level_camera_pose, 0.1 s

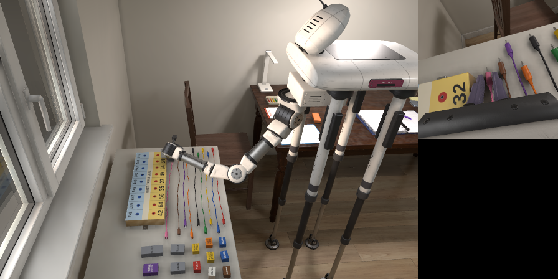R -183 1126 1476, -4 70 71, 100 0 6, 18. Base. Camera 1907, 1 56 83, 100 -2 0
R454781619496570571600500506018 B500500500

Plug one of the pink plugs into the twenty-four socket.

R454783619496570571600501506018
